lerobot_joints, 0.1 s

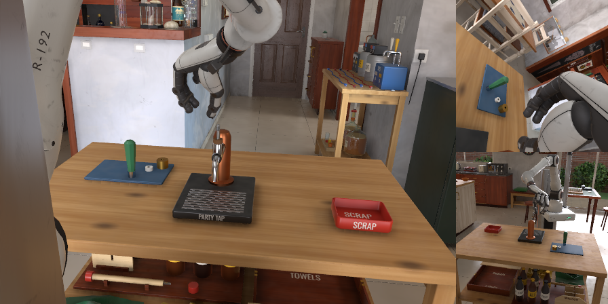R joints 47 17 96 41 66 -142, 614 -338 228, 39 -19 -90, 75 64 19, 36, tips 21 38 176, 34 95 178, 9 95 178, -14 57 94, -30 55 84. Torso joints 454. Camera -264 -118 443, 89 -30 -34, -31 -95 3
{"j1.pos": 46.9, "j2.pos": 17.1, "j3.pos": 95.6, "j4.pos": 41.2, "j5.pos": 66.0, "j6.pos": -141.6, "grip.pos": 26, "thumb_x.pos": 21.1, "thumb_y.pos": 38.2, "thumb_z.pos": 176.4, "index_x.pos": 33.8, "index_y.pos": 95.2, "index_z.pos": 178.3, "middle_x.pos": 8.8, "middle_y.pos": 95.2, "middle_z.pos": 177.5, "ring_x.pos": -14.0, "ring_y.pos": 57.1, "ring_z.pos": 93.5, "little_x.pos": -30.4, "little_y.pos": 55.3, "little_z.pos": 84.2, "t1.pos": 453.8}

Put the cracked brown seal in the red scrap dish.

{"j1.pos": 48.2, "j2.pos": 21.0, "j3.pos": 85.4, "j4.pos": 26.1, "j5.pos": 78.3, "j6.pos": -130.7, "grip.pos": 26, "thumb_x.pos": 21.1, "thumb_y.pos": 38.0, "thumb_z.pos": 176.4, "index_x.pos": 33.8, "index_y.pos": 95.2, "index_z.pos": 178.3, "middle_x.pos": 8.7, "middle_y.pos": 95.3, "middle_z.pos": 177.3, "ring_x.pos": -14.1, "ring_y.pos": 57.1, "ring_z.pos": 93.6, "little_x.pos": -30.0, "little_y.pos": 55.3, "little_z.pos": 84.3, "t1.pos": 453.8}
